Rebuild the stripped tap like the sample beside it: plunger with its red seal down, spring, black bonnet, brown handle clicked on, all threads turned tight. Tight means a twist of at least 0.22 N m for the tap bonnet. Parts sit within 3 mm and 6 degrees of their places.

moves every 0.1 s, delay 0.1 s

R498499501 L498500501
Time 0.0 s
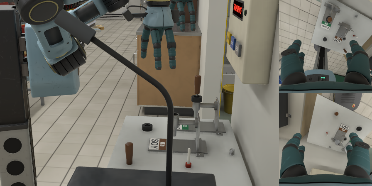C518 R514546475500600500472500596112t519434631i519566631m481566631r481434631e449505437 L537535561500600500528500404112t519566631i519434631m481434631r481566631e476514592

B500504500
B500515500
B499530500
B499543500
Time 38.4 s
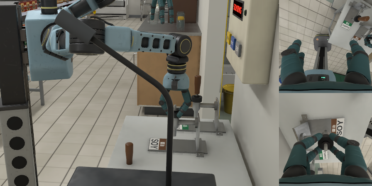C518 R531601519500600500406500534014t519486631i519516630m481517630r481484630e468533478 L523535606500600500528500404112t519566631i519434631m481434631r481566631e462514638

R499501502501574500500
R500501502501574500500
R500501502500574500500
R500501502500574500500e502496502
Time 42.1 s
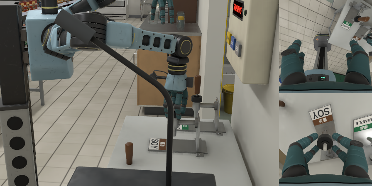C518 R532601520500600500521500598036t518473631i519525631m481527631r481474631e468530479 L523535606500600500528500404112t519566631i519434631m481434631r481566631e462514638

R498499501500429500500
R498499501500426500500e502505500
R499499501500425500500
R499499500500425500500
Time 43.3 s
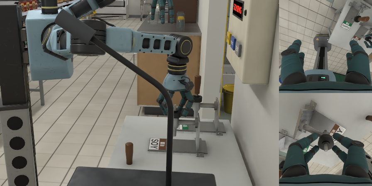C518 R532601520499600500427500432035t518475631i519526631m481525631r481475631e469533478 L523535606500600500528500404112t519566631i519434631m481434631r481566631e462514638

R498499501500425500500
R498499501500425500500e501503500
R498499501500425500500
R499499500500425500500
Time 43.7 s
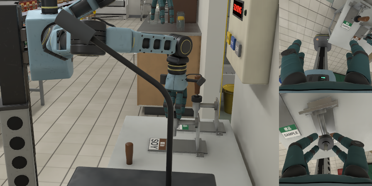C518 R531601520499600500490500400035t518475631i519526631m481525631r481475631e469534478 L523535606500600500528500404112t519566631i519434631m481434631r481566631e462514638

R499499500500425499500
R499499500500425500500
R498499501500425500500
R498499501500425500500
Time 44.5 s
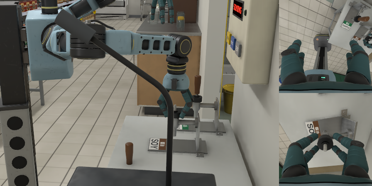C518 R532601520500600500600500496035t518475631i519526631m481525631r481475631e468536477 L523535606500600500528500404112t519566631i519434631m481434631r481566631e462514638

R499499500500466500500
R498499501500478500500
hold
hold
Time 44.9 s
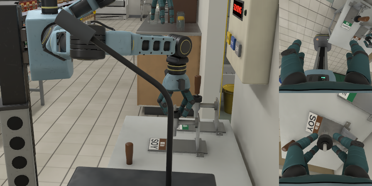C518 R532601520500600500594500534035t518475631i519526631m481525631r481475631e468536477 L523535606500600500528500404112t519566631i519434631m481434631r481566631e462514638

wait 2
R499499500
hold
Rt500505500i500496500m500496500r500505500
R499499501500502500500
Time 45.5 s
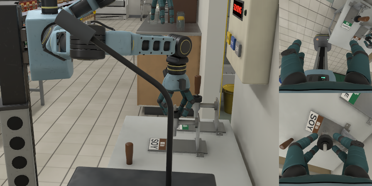C518 R532601520500600500593500536034t518476631i519525631m481524631r481476631e468536477 L523535606500600500528500404112t519566631i519434631m481434631r481566631e462514638

R498499501500505500500t500505500
R498499501500509500500t500505500i500496500m500496500r500505500
R498499501500516500500t500505500i500496500m500496500r500505500
R499499501500526500500t500501500r500499500
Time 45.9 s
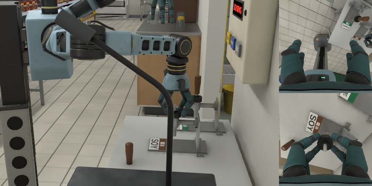C518 R531601519500600500597500525022t518481631i519520631m481519631r481481631e468536477 L523535606500600500528500404112t519566631i519434631m481434631r481566631e462514638

R499499501500540499500t500499500i500496501m500496501r500498500
R499499501500554499500i500496501m500501501e501499501
R499499501500565500500i500496500m500501500
R498499501500571500500i500494500e502500501
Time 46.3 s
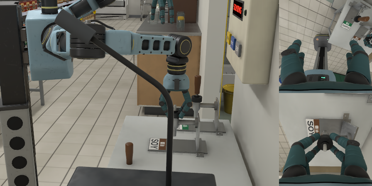C518 R532601520500600500594500467021t518480631i519517632m481520632r481479631e468535477 L523535606500600500528500404112t519566631i519434631m481434631r481566631e462514638

R498499501500574500500t500506498i500492497m500490497r500508498
R498500500500575500500t500512496i500485493m500481493r500517494
R498500500500575500500t500516494i500478489m500474489r500524490
R498499501500575500500t500512495m500475489
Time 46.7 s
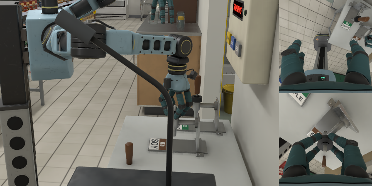C518 R532601519500600500550500413013t519485630i519513630m481518631r481481631e468535478 L523535606500600500528500404112t519566631i519434631m481434631r481566631e462514638

R498499501500575500500r500523490
R498499501500575500500e501498501
R498499502500575500500i500481491
R498499502500575500500
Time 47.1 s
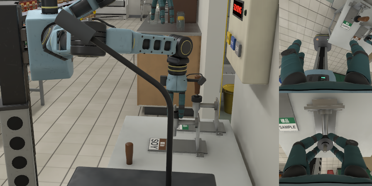C518 R532602519499600500460500408011t519486629i519513630m481518631r481481630e469534478 L523535606500600500528500404112t519566631i519434631m481434631r481566631e462514638

R498498502500575500500
R498498502500575500500e501499501
R498499502500575500500
R499499503500575500500
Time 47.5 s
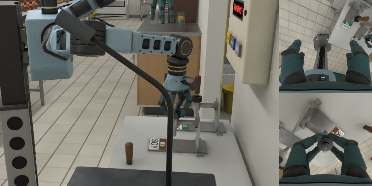C518 R531602519499600500409499458011t519486629i519513630m481518631r481481630e468534478 L523535606500600500528500404112t519566631i519434631m481434631r481566631e462514638

R499499503499575500500
R500499503499575500500e501497501
R500498503500575500500
R500498502500575499500
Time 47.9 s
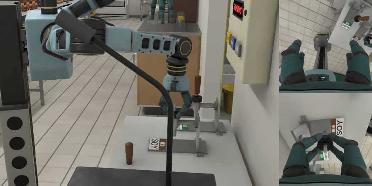C518 R531602519499600500407499538011t519486629i519513630m481518631r481481630e468533478 L523535606500600500528500404112t519566631i519434631m481434631r481566631e462514638

R500499502500575499500
R501499502500575500500
R501499502500575500500
R501499502500575500500
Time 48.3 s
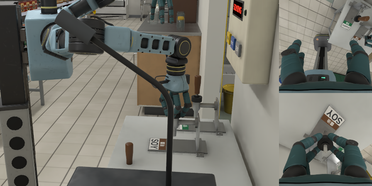C518 R531602519500600501465499594012t519486629i519513630m481518631r481481630e468532478 L523535606500600500528500404112t519566631i519434631m481434631r481566631e462514638

R501499501500571500500e501495502
R501498501500564500500
R501498500500552500500
R501498500500537500500
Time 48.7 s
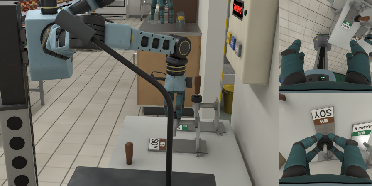C518 R531602520500600500536500593012t519486629i519513630m481518631r481481630e468530479 L523535606500600500528500404112t519566631i519434631m481434631r481566631e462514638

R501498500500524500500
hold
hold
hold
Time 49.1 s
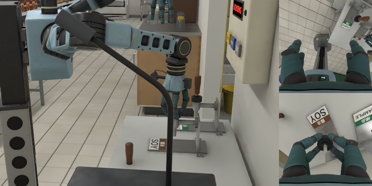C518 R531602520500600500554500584012t519486629i519513630m481517631r481481630e468530479 L523535606500600500528500404112t519566631i519434631m481434631r481566631e462514638

hold
Rt499509497m501475489r501522491
hold
R499499500500500500500
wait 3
R499499500500500500500
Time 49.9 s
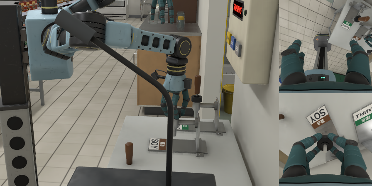C518 R531602520500600500556500583012t519485630i519513630m481517631r481481631e468530479 L523535606500600500528500404112t519566631i519434631m481434631r481566631e462514638

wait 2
Ri501482492m501476489r501523490
Rt500508497i501487494m501481492r501518493
R499499500500498500500t500503499i500495498m500494498r500506498
R500499499500496499500t500499500i500501500m500501500r500499500
R500499499500491499500t500497500i500503500m500503500r500497500
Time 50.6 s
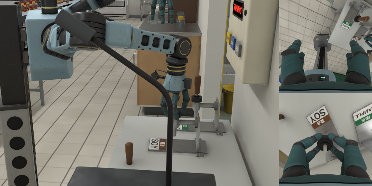C518 R531602520500600500554500584015t519484630i519515631m481519631r481479631e468529479 L523535606500600500528500404112t519566631i519434631m481434631r481566631e462514638

R500499499500485499500t500495500i500505500m500505500r500495500
R500499499500474500500t499491501i500510500m500507500r500493500
R500499500500463500500t499490501i500512500r500495500
R500499500500448500500i500511500m500503500r500499500
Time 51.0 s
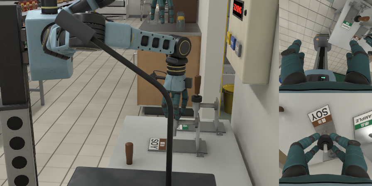C518 R531602519500600501533499594030t519476631i519522631m481525631r481473631e468530479 L523535606500600500528500404112t519566631i519434631m481434631r481566631e462514638

R499499501500437500500t500498500i500505500
R498498501500430500500t500501500i500500501
R498499501500427499500i500498500e501505499
R498499500500426499500
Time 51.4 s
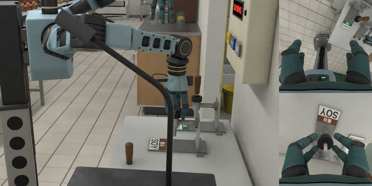C518 R532602520500600501463499593036t518474631i519527631m481526631r481474631e468531479 L523535606500600500528500404112t519566631i519434631m481434631r481566631e462514638

R499499500500425499500
R499499500499425500500i500499500e502504500
R499499501499425500500
R498499501500425500500
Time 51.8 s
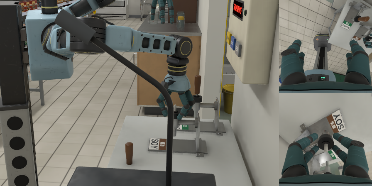C518 R532602520499600500406499535035t518475631i519526631m481526631r481474631e469532478 L523535606500600500528500404112t519566631i519434631m481434631r481566631e462514638

R498499501500425500500
R498499500500425499500
R499499500500425499500
R499499501500425500500
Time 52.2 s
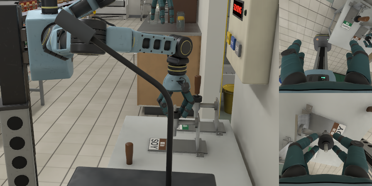C518 R532602519500600500416500446035t518475631i519525631m481526631r481474631e469533478 L523535606500600500528500404112t519566631i519434631m481434631r481566631e462514638

R499499501500425500500
R498499501500425500500e500504499
R498499500500425500500
R498499500500425500500
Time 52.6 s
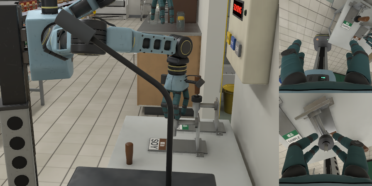C518 R532602520499600500473499404035t518475631i519525631m481526631r481474631e469534478 L523535606500600500528500404112t519566631i519434631m481434631r481566631e462514638

R499499500500425500500
R499499501500425500500
R499499501500425500500
R498499501500425500500e500505499
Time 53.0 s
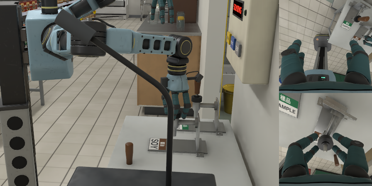C518 R532602520500600499552499415035t518475631i519525631m481526631r481474631e469534478 L523535606500600500528500404112t519566631i519434631m481434631r481566631e462514638

R498499501501425500500
R498499500500425500500
R499499500500426500500
R499499500500434500500
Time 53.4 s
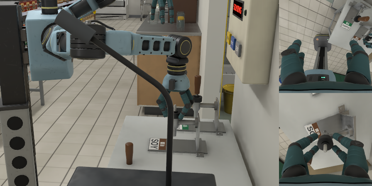C518 R531602519500600500598500481035t518475631i519525631m481526631r481474631e468536477 L523535606500600500528500404112t519566631i519434631m481434631r481566631e462514638

R499499501500445500500
R499499501500460500500
R498499501500474500500
R498499500500486500500
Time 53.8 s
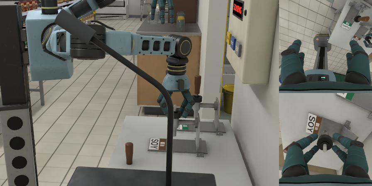C518 R532602520500600500595500531035t518475631i519525631m481526631r481474631e468536477 L523535606500600500528500404112t519566631i519434631m481434631r481566631e462514638

hold
hold
R499499501500499500500
hold
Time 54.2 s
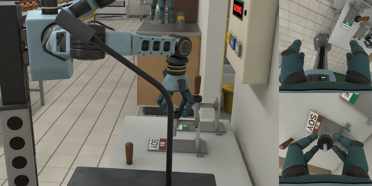C518 R531602519500600500593500537035t518475631i519525631m481526631r481474631e468536477 L523535606500600500528500404112t519566631i519434631m481434631r481566631e462514638

hold
R498499501500501500500t500504500i500495500m500495500r500505500
R498499500500503500500
R498499500500507500500t500504500m500495500
R499499500500512500500t500504500i500495500m500495500r500504500
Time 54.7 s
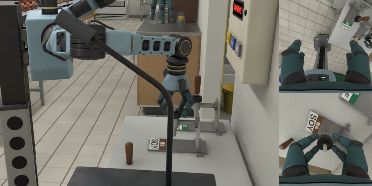C518 R531602520500600500594500535028t518478631i519522631m481522631r481478631e468536477 L523535606500600500528500404112t519566631i519434631m481434631r481566631e462514638

R499499501500523500500t500504500i500496500m500495500r500504500
R499499501500534500500t500504500i500496500m500495500r500504500
R499499501500549500500t500499500i500496500m500495500r500499500e501501500
R499500501500561500500t500501500i500499500m500498500r500501500
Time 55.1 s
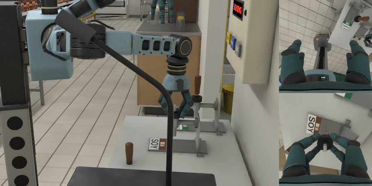C518 R532602519500600500600500502021t518480631i519518631m481518632r481481631e468535478 L523535606500600500528500404112t519566631i519434631m481434631r481566631e462514638

R498500501500569500500t500506498i500492497m500491496r500510497
R498500501499573500500t500513495i500484493m500483492r500519493
R498499501499575500500t500516494i500479490m500477489r500524490
R499499501499575500500t500514495
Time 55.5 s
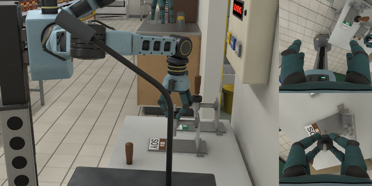C518 R531602519499600500580500439017t519483630i519516630m481516631r481483631e469535478 L523535606500600500528500404112t519566631i519434631m481434631r481566631e462514638

R499499501500575499500i500480491r500521491e501499501
R499499501500575499500t500512496
R499499501500575499500
R499499501500575500500
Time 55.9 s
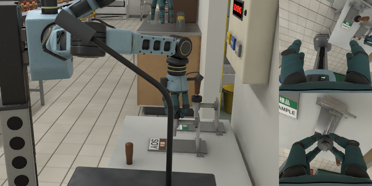C518 R531602519499600500509500400016t519484630i519515630m481516631r481483630e468534478 L523535606500600500528500404112t519566631i519434631m481434631r481566631e462514638

R499499501500575500500e501498501
R500499501500575500500
R500499501500575500500
R500498501499576500500
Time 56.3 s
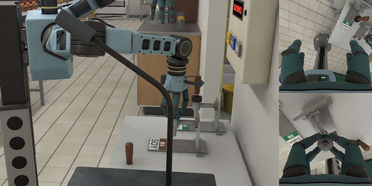C518 R531602519499600500426500433015t519484630i519516630m481516631r481484630e468534478 L523535606500600500528500404112t519566631i519434631m481434631r481566631e462514638

R500499501499576500500e501497501
R500499501499575500500
R500499501500575500500
R500499501500575500500
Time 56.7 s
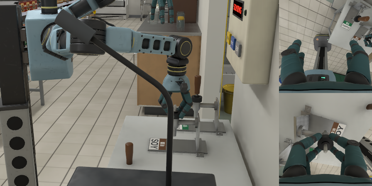C518 R531602519499600500400499499016t519484630i519516630m481516631r481484630e469533478 L523535606500600500528500404112t519566631i519434631m481434631r481566631e462514638

R500499501500575500500
R500499501500575500500e500497501
R500499501500575500500
R500499501500576500500
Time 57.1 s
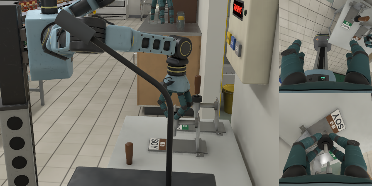C518 R531602519500600501432499573016t519484630i519516630m481516631r481484630e468532478 L523535606500600500528500404112t519566631i519434631m481434631r481566631e462514638

R500499501499576500500
R500499501499574500500e502496502
R500499501500567500500
R499499501500557499500
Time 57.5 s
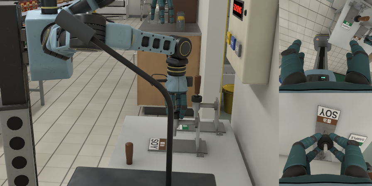C518 R531602520500600500507500600016t519484630i519516630m481516631r481484630e469530479 L523535606500600500528500404112t519566631i519434631m481434631r481566631e462514638

R499499501500542499500
R499498501500529500500
R499498501500517500500
hold
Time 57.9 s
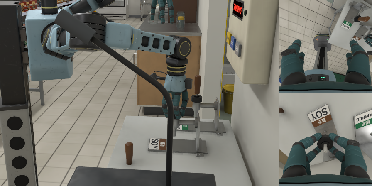C518 R531602519500600500551500586016t519484630i519516630m481516631r481484630e468530479 L523535606500600500528500404112t519566631i519434631m481434631r481566631e462514638

hold
hold
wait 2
R499499501500498500500t499506498i501489496m501489496r501511496
R499499501500497500500t500501500i500501500m500501500r500501500
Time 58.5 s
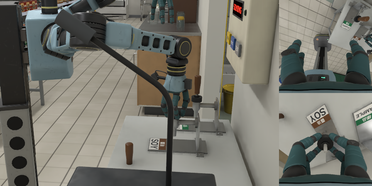C518 R531602519500600500555500583016t519484630i519516630m481516631r481484631e468530479 L523535606500600500528500404112t519566631i519434631m481434631r481566631e462514638

R499499501500492500500t500498500i500502500m500502500r500498500
R499499500500486500500t500496500i500504500m500504500r500497500
R499499501500475500500t500493500i500507500m500508500r500494500
R499499500500463500500t499492500i500508500m500509500r500494500
